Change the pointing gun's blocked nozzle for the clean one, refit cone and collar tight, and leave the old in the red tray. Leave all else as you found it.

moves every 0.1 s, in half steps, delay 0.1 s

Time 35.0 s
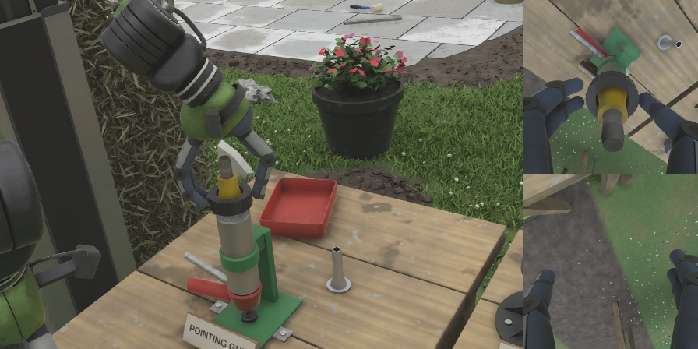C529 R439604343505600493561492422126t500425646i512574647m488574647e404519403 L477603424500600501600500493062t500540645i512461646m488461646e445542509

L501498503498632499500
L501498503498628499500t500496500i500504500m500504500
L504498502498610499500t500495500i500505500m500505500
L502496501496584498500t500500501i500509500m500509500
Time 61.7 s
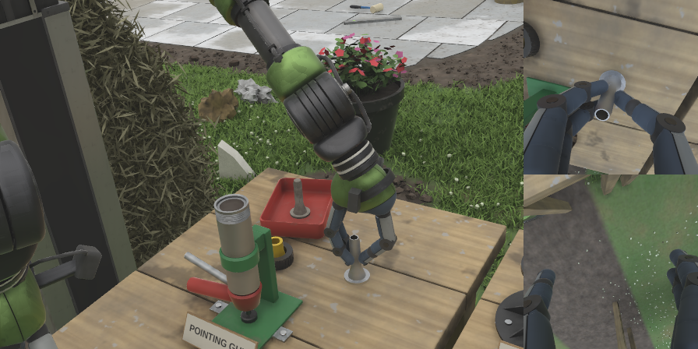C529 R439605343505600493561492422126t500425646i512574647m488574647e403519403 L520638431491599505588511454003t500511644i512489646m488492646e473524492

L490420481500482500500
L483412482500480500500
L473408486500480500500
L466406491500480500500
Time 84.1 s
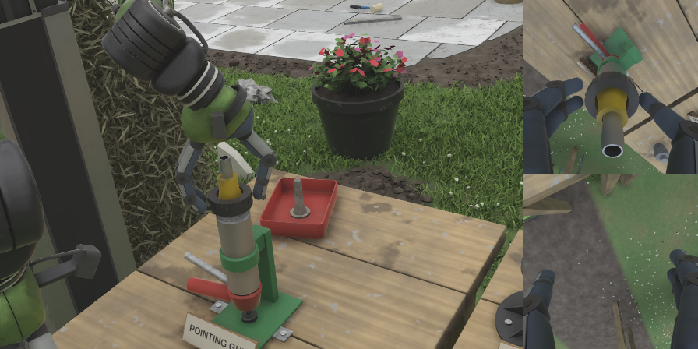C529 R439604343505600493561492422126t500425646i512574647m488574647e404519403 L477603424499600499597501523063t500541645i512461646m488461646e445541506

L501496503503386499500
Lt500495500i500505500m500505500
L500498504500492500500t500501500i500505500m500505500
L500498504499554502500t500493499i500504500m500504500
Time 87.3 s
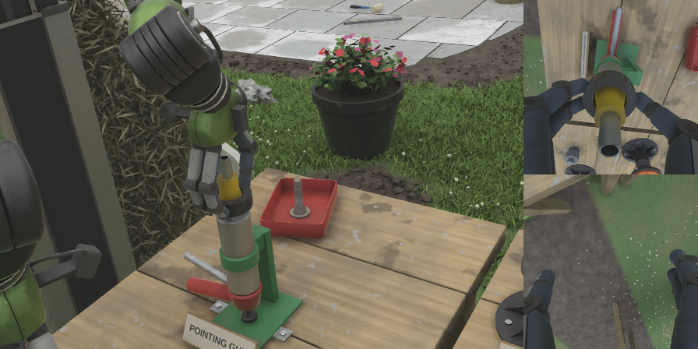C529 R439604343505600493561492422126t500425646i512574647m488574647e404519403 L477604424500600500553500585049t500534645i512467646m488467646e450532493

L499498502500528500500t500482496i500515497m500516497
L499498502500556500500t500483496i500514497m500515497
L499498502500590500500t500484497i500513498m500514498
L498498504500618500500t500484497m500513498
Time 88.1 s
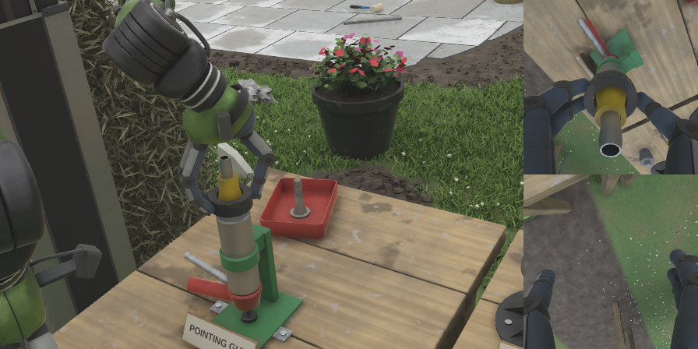C529 R439604343505600493561492422126t500425646i512574647m488574647e404519403 L477604424499600501598501517049t500535645i512468646m488468646e445541506

L498498504498646499500
L498498504496644498500t500490499i500507499m500507499
L498498504496626498500t500496500i500502500m500502500
L498498504496598498500t500501500i500499500m500499500
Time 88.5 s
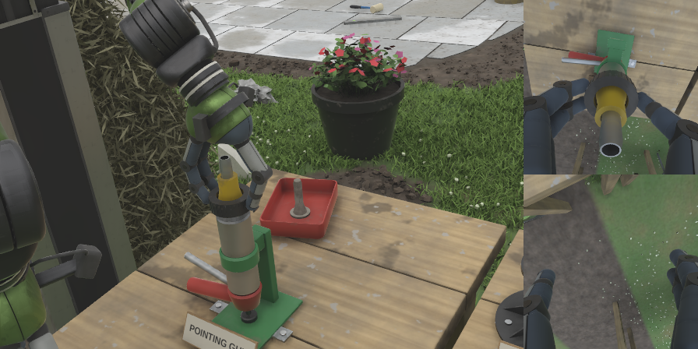C529 R439604343505600493561492422126t500425646i512574647m488574647e404519403 L477604424499600502579502439050t500535645i512468646m488468646e444546519

L499498502496538500500t500501500i500498500m500497500
L499500502497478501500t500502500i500496500m500496500
L499500502499422502500t500503500i500495500m500495500
L501500503500386500500t500504500i500494500m500495500
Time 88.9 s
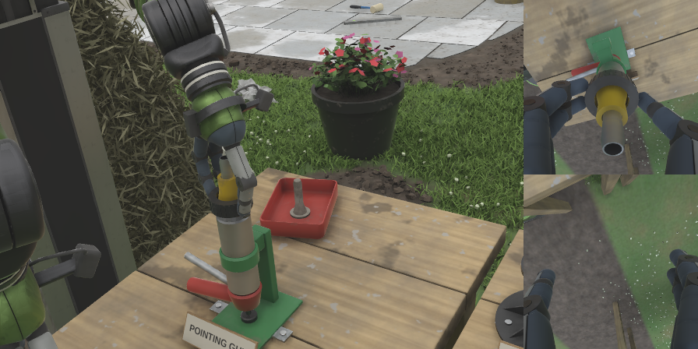C529 R439604343505600493561492422126t500425646i512574647m488574647e404519403 L477604424500600500555500416055t500538645i512466647m488465646e445547522

L501498503500366500500i500496500
L502496501499358497500t500501500
L500496500499354497500
L500496500501354498500t500499500
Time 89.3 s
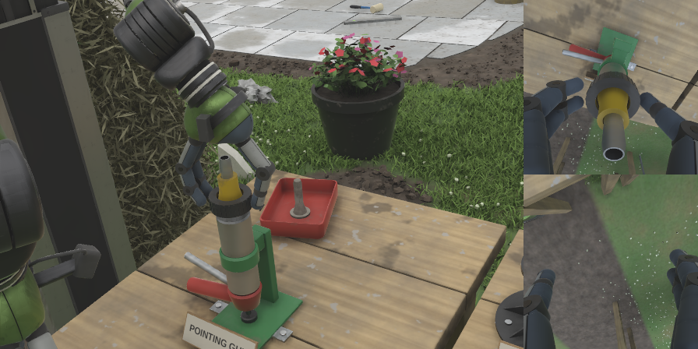C529 R439604343505600493561492422126t500425646i512574647m488574647e404519403 L477604424499600500596501471063t500541645i512461647m488461646e444544514

L502498501501354498500
L501496503501358498500t500496500i500504500m500504500
L503496504501376498500t500495500i500505500m500505500
L502496505503404499500t500495500i500505500m500505500
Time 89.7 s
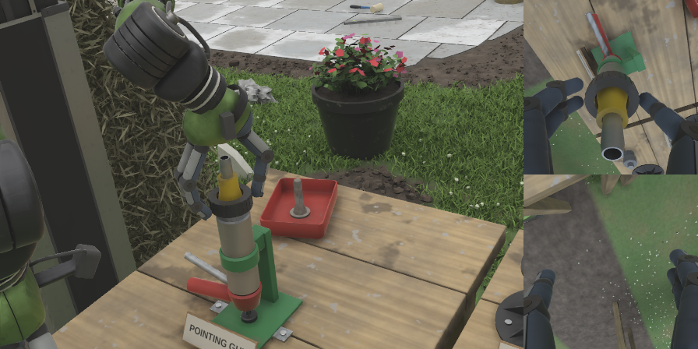C529 R439604343505600493561492422126t500425646i512574647m488574647e404519403 L477604424500600499585501552061t500540645i512462647m488461646e447537500

L500496504502462501500t500495500i500505500m500505500
L500498504500522500500t500493499i500505499m500505499
L498498504500580500500t500484497i500512498m500512498
L498498504500616500500t500475493i500519496m500519496
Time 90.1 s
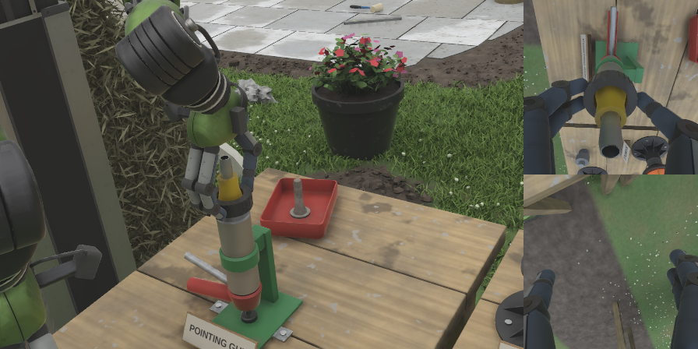C529 R439605343505600493561492422126t500425646i512574647m488574647e404519403 L477604424500600500564500577052t500535645i512466647m488466646e449534495

L498498504500636500500t500478494i500516497m500516497
L498498504500644500500m500516497
L498498504498646499500t500481495i500513497m500514497
L498498504498646499500t500483497i500512498m500512498
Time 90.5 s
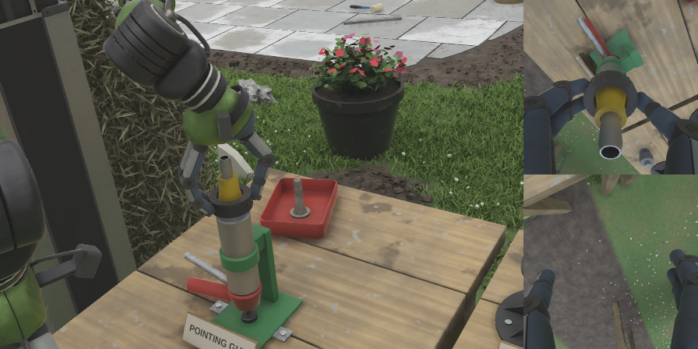C529 R439604343505600493561492422126t500425646i512574647m488574647e404519403 L477604424499600501600501507049t500534645i512468646m488468646e445542509

L497498505496646498500t500485497i500511498m500511498
L497498505496644498500t500489498i500508499m500508499
L498498504496626498500t500496500i500502500m500502500
L501498503496598498500t500499500i500499500m500499500
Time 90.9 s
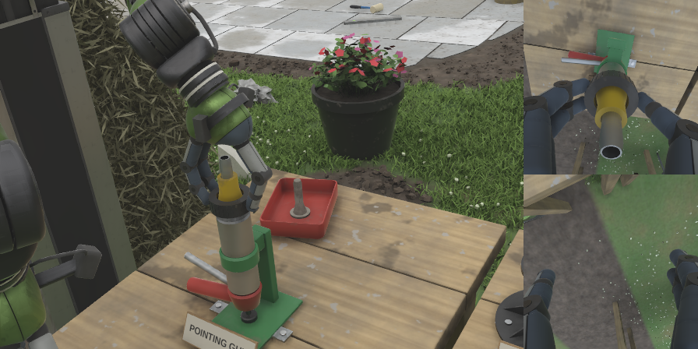C529 R439605343505600493561492422126t500425646i512574647m488574647e404519403 L477604424499600501579501439050t500536645i512469647m488468646e444546519

L501498503496540500500t500501500i500497500m500497500
L499498502497478501500t500502500i500496500m500496500
L498498504499422502500t500503500i500495500m500495500
L499498502500384500500t500504500i500495500m500495500
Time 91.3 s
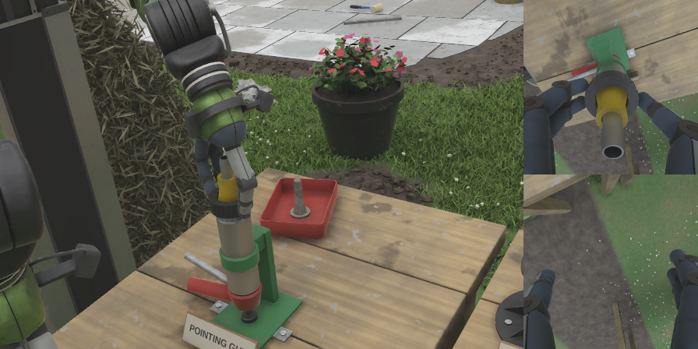C529 R439604343505600493561492422126t500425646i512574647m488574647e404519403 L477604424500600500555500416055t500538645i512466647m488466647e445547523

L500498500501366498500t500503500i500496500
L502498501499358497500
L500496500499356497500t500499500
L502496501499354497500t500499500
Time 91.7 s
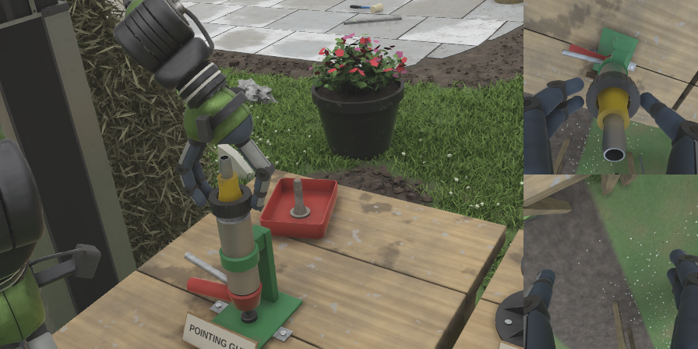C529 R439604343505600493561492422126t500425646i512574647m488574647e404519403 L477604424499600501596501471063t500542645i512461647m488461647e444544514

L502496501501354498500
L502496501501358498500t500496500i500504500m500504500
L501496503503376499500t500495500i500505500m500505500
L500496504503400499500t500495500i500505500m500505500
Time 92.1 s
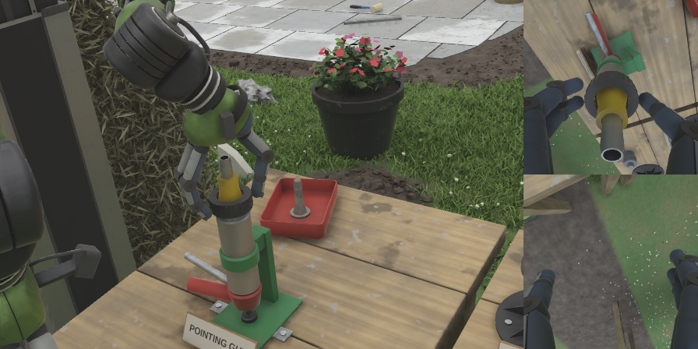C529 R439604343505600493561492422126t500425646i512574647m488574647e404519403 L477604424500600499585501552061t500540645i512462647m488462647e447537500

L500496504502436501500t500499500i500505500m500505500
L502498505500466500500t500493499i500505499m500504499
L500498504500488500500t500483496i500511497m500511497
Lt500474492i500518495m500519495
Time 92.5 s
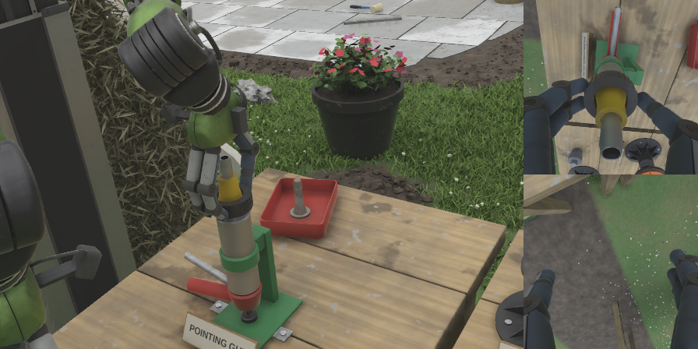C529 R439605343505600493561492422126t500425646i512574647m488574647e404519403 L477604424500600500554500584053t500536645i512467647m488466647e450532493

Lt500479494i500516496m500517496
Li500517497m500518497
Lt500482496i500516497m500517497
Lt500483496i500515497m500515497
L499496502i500514497m500514497
Lt500485497i500513498
Li500512498m500513498
hold
Lt500486497m500512498
Li500511498
hold
L499496502500514500500t500487498m500511498
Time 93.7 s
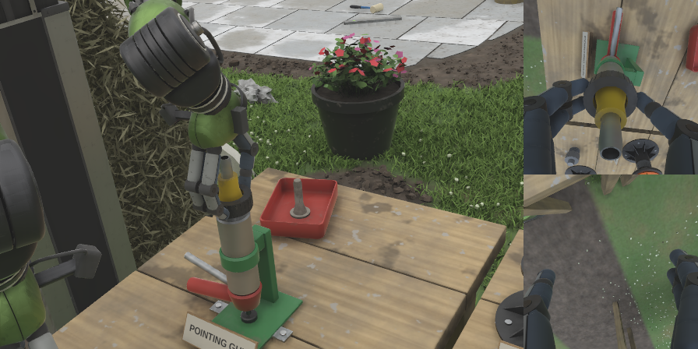C529 R439604343505600493561492422126t500425646i512574647m488574647e404519403 L477604424500600500553500585050t500534645i512468646m488467646e450532492

L499496502500540500500i500510498
L498498504500574500500
L498498504498606499500m500510498
L498498504498628499500
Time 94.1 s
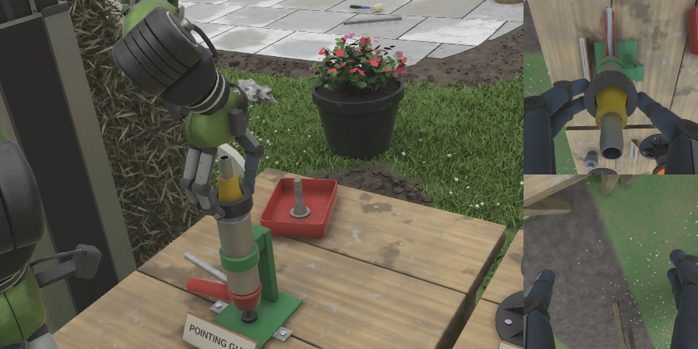C529 R439604343505600493561492422126t500425646i512574647m488574647e404519403 L477604424500600500573500568050t500535645i512468646m488468646e448534495

L498498504498640499500
L498498504500644500500
L498498504500646500500
L498498504498646499500
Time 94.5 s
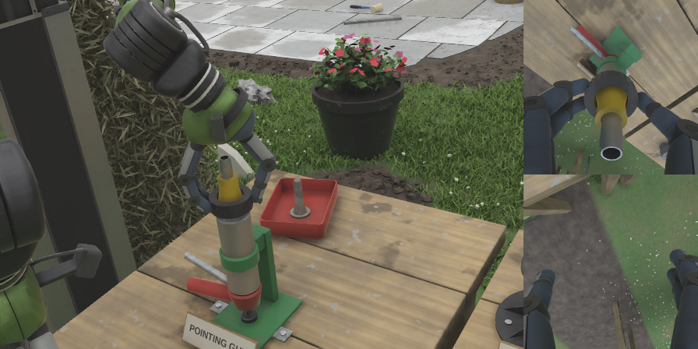C529 R439604343505600493562492422126t500425646i512574647m488574647e404519403 L477604424499600501600501497050t500535645i512469646m488468646e445542508

L498498504498646499500
L498498504496636498500t500493499i500504499m500505499
L498498504496616500500t500499500i500499500m500499500
L497496501t500501500i500498500m500498500
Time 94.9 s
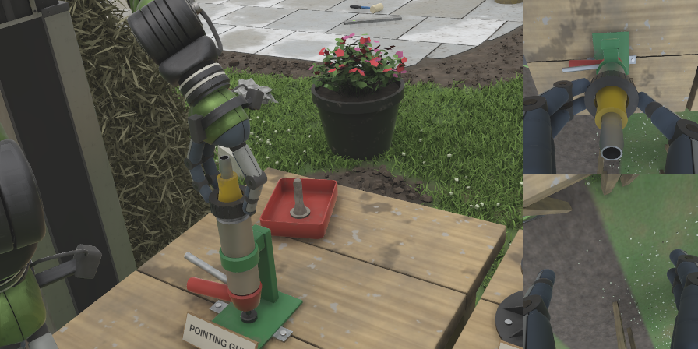C529 R439604343505600493561492422126t500425646i512574647m488574647e404519403 L477604424500600501566501425051t500536645i512468646m488468646e444546520

L497498501497508501500t500502500i500497500m500497500
L499498502499446502500t500503500i500496500m500496500
L498500504500400500500t500504500i500494500m500495500
L499498502500374500500t500504500m500495500
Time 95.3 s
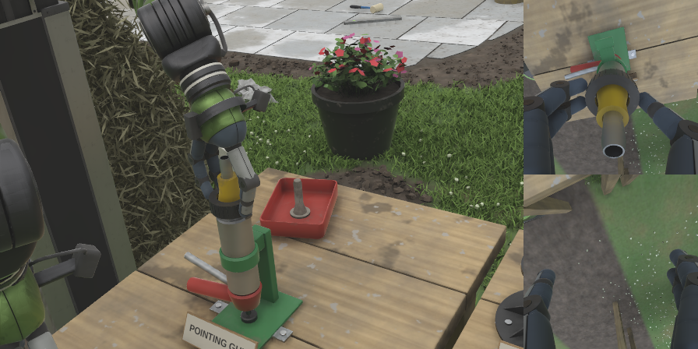C529 R438604343505600493561492422126t500425646i512574647m488574647e404519403 L477604424500600501565501424058t500539645i512465646m488465646e445547522

L499498502499360497500
L503496499499356497500t500499500
L502496501499354497500
L502496501501356498500
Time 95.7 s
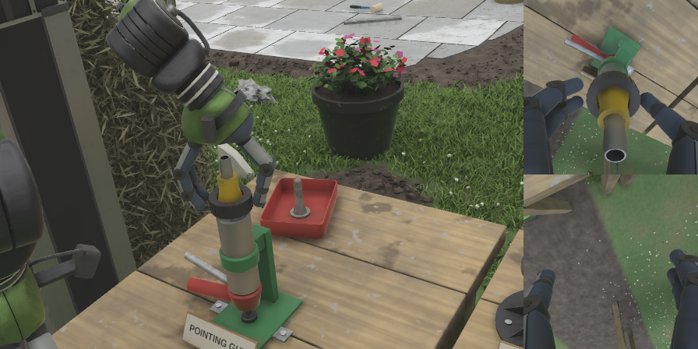C529 R439604343505600493561492422126t500425646i512574647m488574647e404519403 L477604424499600500600501492063t500541645i512461646m488461646e444544513

L501496503501356498500
L501496503501366498500t500495500i500505500m500505500
L503496504501384498500
Lt500495500i500505500m500505500
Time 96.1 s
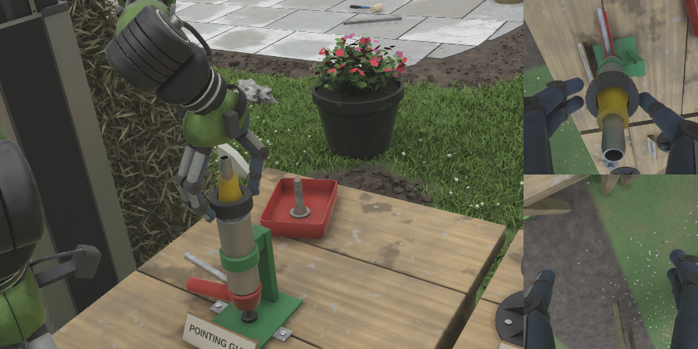C529 R439605343505600493561492422126t500425646i512574647m488574647e404519403 L477604424500600499575500566059t500539645i512463646m488463646e447536498

L500498504502492501500t500501500i500505500m500505500
L498500504501554503500t500493499m500504500
L498500504499602502500t500484496i500511498m500511498
L498498504500628500500t500474493i500517496m500517496
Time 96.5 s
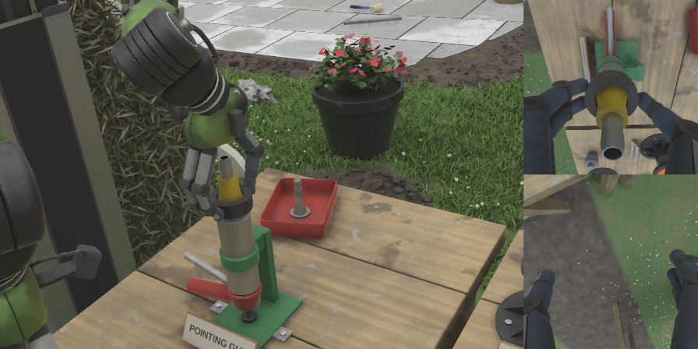C529 R439605343505600493561492422126t500425646i512574647m488574647e404519403 L477604424499600500573500569052t500536645i512467647m488467646e448534495

L498498504498640499500t500477494i500515496m500515496
L498498504499646497500i500516497m500516497
L498498504498646499500t500480495i500514497m500514497
L498498504498646499500t500482497i500512498m500513498
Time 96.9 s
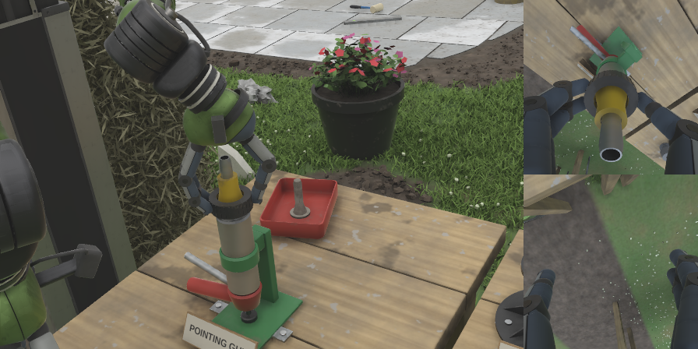C529 R439604343505600493562492422126t500425646i512574647m488574647e404519403 L477604424499600501600501497049t500535645i512469646m488468646e445542508

L498498504498646499500t500483497i500511498m500512498
L498498504496636498500t500491499i500506499m500506499
L498498504496616498500t500499500i500499500m500499500
L499496502496570500500t500501500i500498500m500498500
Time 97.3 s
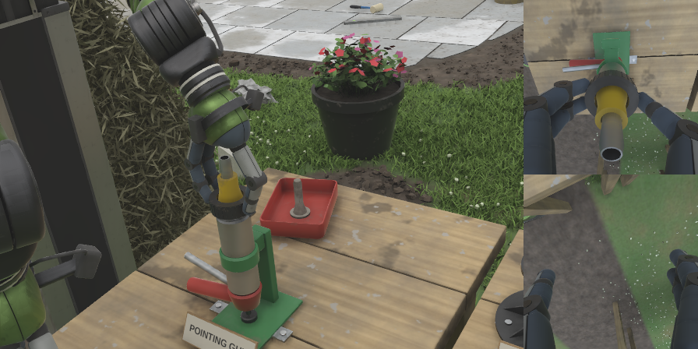C529 R439604343505600493561492422126t500425646i512574647m488574647e404519403 L477604424500600502567502425050t500536645i512469646m488468646e445546520

L499498502496510500500t500502500i500497500m500497500
L499498502497448501500t500502500i500496500m500496500
L499498502500400500500t500504500i500494500m500494500
L499498502500372500500t500504500
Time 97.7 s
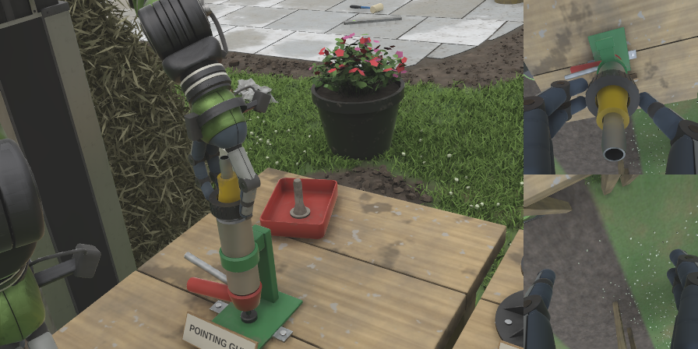C529 R439604343505600493561492422126t500425646i512574647m488574647e404519403 L477604424499600501564501424057t500539645i512465646m488465646e445547522

L500498500499360497500t500503500
L500496500499356497500t500499500i500498500
L503496499499356497500
L502496501501356498500
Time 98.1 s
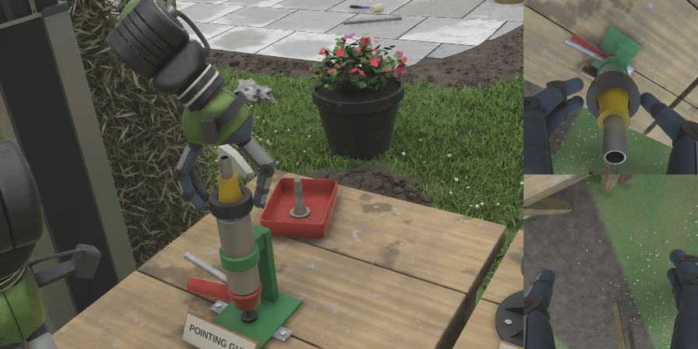C529 R439604343505600493561492422126t500425646i512574647m488574647e404519403 L477605424499600500600501492063t500542645i512461646m488461646e444544512

L502496501501356498500
L501496503501366498500t500495500i500505500m500505500
L503496504501384498500
L502496505503416499500t500495500i500505500m500505500
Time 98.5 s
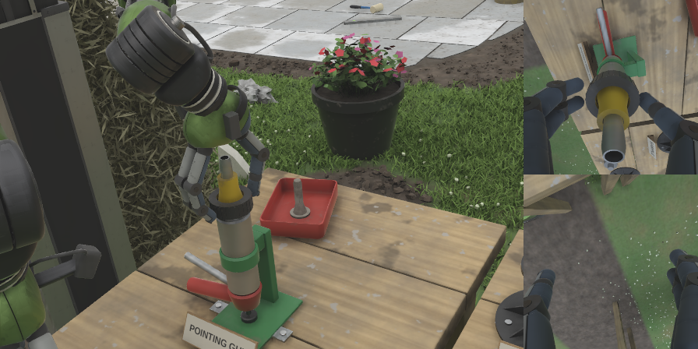C529 R439604343505600493561492422126t500425646i512574647m488574647e404519403 L477604424500600499575500566059t500539645i512463646m488463646e447536498

Lt500499500i500501500m500501500
Lt500493499i500505499m500505499
L498498504500494500500t500483496i500512498m500512498
Lt500474493i500519496m500520496
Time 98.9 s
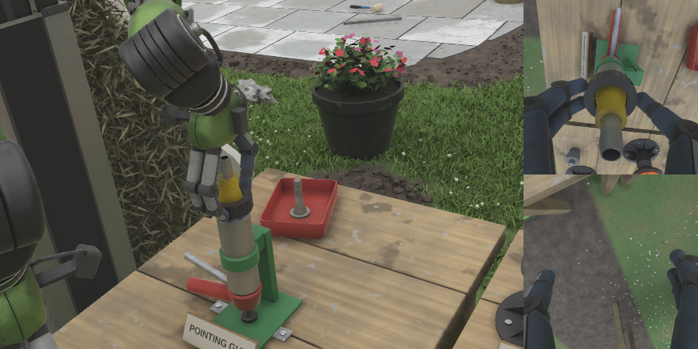C529 R439604343505600493561492422126t500425646i512574647m488574647e404519403 L477604424500600501553499585052t500535645i512467646m488466646e450532492

Lt500477493i500517496m500518496
Lt500477494i500517496m500518496
L498498504500506500500t500481495i500514497m500515497
L499498502500528500500t500483496m500514497
L499498502500556500500t500484497i500513498m500513498
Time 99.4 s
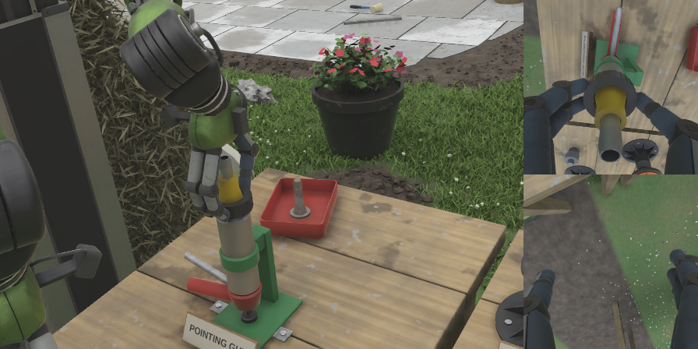C529 R439604343505600493561492422126t500425646i512574647m488574647e404519403 L477604424500600500553500585049t500534645i512468646m488467646e450532492

L498498504499592502500i500512498
L498500504500618500500t500484497i500511498m500512498
L498500504498636499500t500485497i500510498m500511498
L498500504498644499500
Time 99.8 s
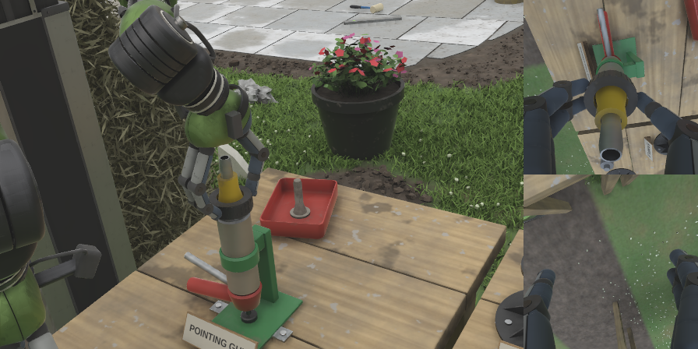C529 R439604343505600493561492422126t500425646i512574647m488574647e404519403 L477604424499600500584501555049t500535645i512468646m488468646e447537499

L498500504498646499500t500486497i500509498m500510498
L498500504498646499500
L498500504498646499500
L498500504498644499500t500489498i500507499m500507499
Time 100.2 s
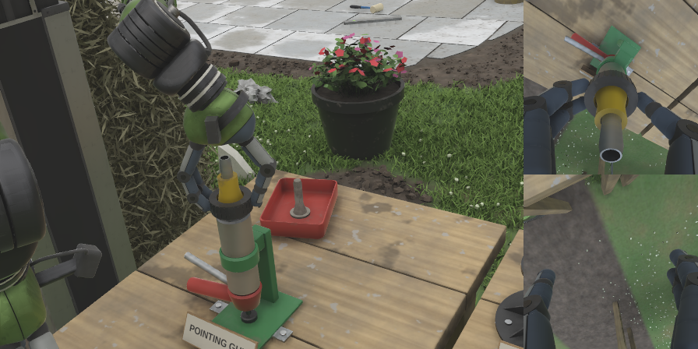C529 R439604343505600493561492422126t500425646i512574647m488574647e404519403 L477604424499600501597501476050t500535645i512468646m488468646e444544513

L498498504496626498500t500496500i500502500m500502500
L499498502496598498500t500501500i500499500m500499500
L499498502496540498500t500502500i500498500m500497500
L499500502497480501500t500502500i500496500m500496500
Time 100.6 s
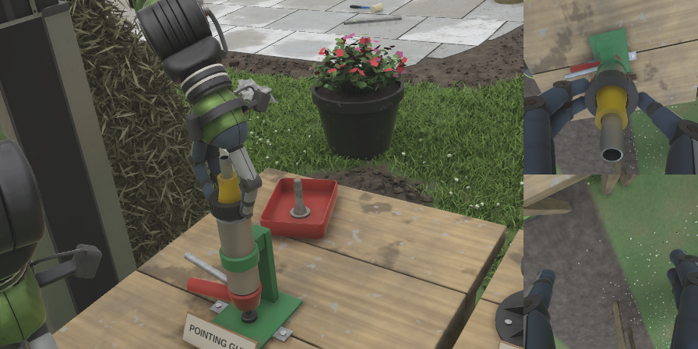C529 R439604343505600493561492422126t500425646i512574647m488574647e404519403 L477604424500600501556501417052t500537645i512468646m488468646e445547522

L498500504499422502500t500503500i500495500m500495500
L499500502500384500500t500503500
L500498500501364498500t500503500
L502496501499358497500i500499500
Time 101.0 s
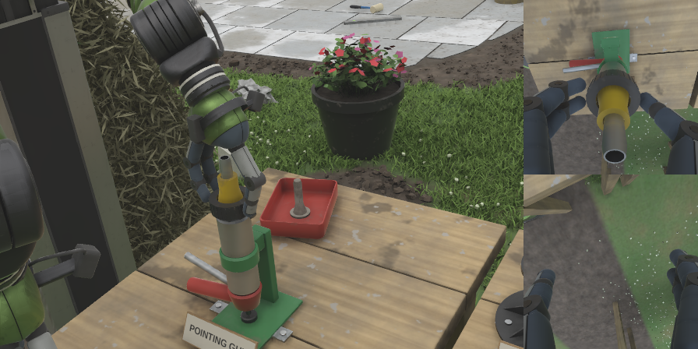C529 R438604343505600493561492422126t500425646i512574647m488574647e404519403 L477605424499600501577501436060t500541645i512463646m488463646e444546520

L502496501499356497500t500499500i500498500m500498500
L502496501499356497500
L500496500501354498500
L501496503501358498500t500496500i500504500m500504500
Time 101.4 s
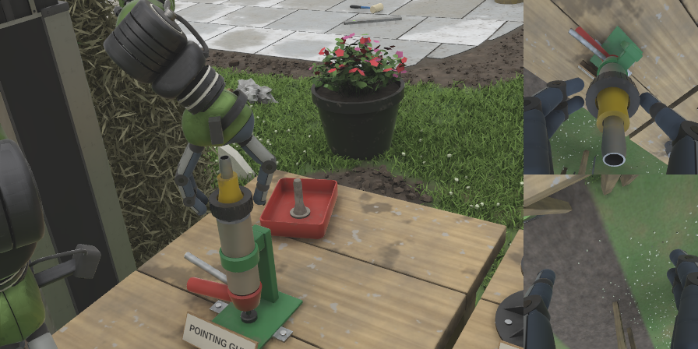C529 R439604343505600493561492422126t500425646i512574647m488574647e404519403 L477605424499600500599501513062t500541645i512462646m488461646e445541507

L501496503501374498500t500495500i500505500m500505500
L502496505503404499500t500495500i500505500m500505500
L500496504502462501500t500501500i500505500m500505500
L500498504500522500500t500493499
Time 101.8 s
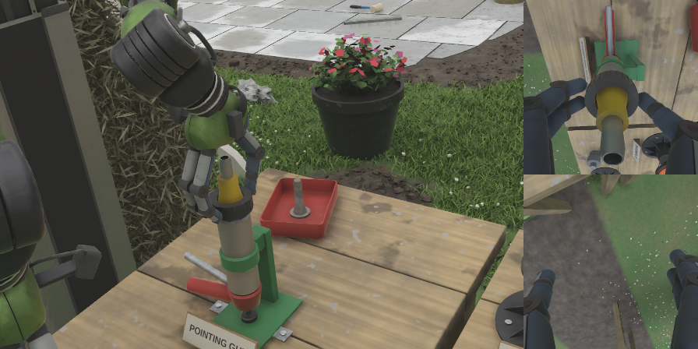C529 R439605343505600493561492422126t500425646i512574647m488574647e404519403 L477605424500600500565500576055t500537645i512465646m488465646e448534495

L498498504500580500500t500483497i500511498m500511498
L498500504500616500500t500474493i500518496m500518496
L498498504500636500500t500477494i500516496m500517496
L498498504500644500500i500517496m500517496
